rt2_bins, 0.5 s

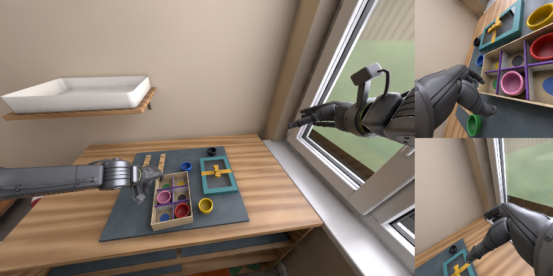R 427 -290 385, 64 49 -59, 61 -79 0, 81, tips 13 -10 103, 18 89 104, 3 90 105, -11 90 102, -24 88 86. L 497 150 89, 15 17 -97, -74 67 0, 37, tips 12 -5 105, 13 -73 106, 5 -37 56, -8 -34 50, -18 -34 45. Base. Camera 139 -12 553, 81 -11 -58, -13 -99 0

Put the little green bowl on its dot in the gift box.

0 128 128 128 128 128 128 0 128 128 128 128 128 128 128 128 128 128 128 128 128 128 128 180 190 120 128 128 128 139 128 128 128 128 128 128 128 128 132 128 128 129 129 129 130 128 128 128
